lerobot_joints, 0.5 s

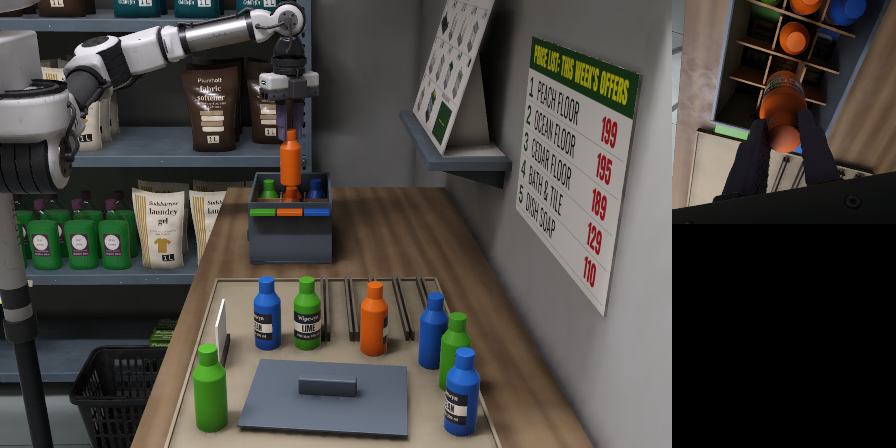R joints -92 103 78 89 -103 -102 -120, 616 385 254, 0 0 -100, 87 50 0, 23. Torso joints 646. Base. Camera 668 -1062 587, 3 94 -34, 100 -3 1
{"j1.pos": -91.6, "j2.pos": 103.4, "j3.pos": 78.3, "j4.pos": 88.6, "j5.pos": -103.5, "j6.pos": -101.8, "j7.pos": -119.8, "grip.pos": 21, "t1.pos": 645.9, "forward.pos": 0.0, "left.pos": 0.0, "turn_left.pos": 0.0}

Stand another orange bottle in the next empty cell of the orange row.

{"j1.pos": -92.2, "j2.pos": 100.8, "j3.pos": 78.8, "j4.pos": 90.8, "j5.pos": -101.2, "j6.pos": -100.3, "j7.pos": -121.1, "grip.pos": 0, "t1.pos": 646.9, "forward.pos": 0.0, "left.pos": 0.0, "turn_left.pos": 0.0}
